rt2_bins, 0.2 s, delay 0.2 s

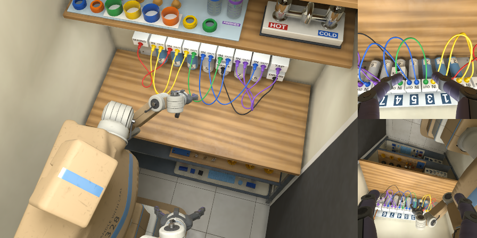R 297 37 536, -10 48 -87, -98 -21 0, 126, tips 0 -74 146, 0 74 147. L 178 598 281, 2 65 -76, -100 3 0, 49, tips 0 33 146, 0 -33 146. Base. Camera 405 -139 1622, -15 41 -90, 97 24 -6

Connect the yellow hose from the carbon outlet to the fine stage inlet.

1 128 128 128 128 128 128 0 128 128 128 128 128 128 128 128 128 128 128 128 154 128 128 128 128 128 128 128 128 128
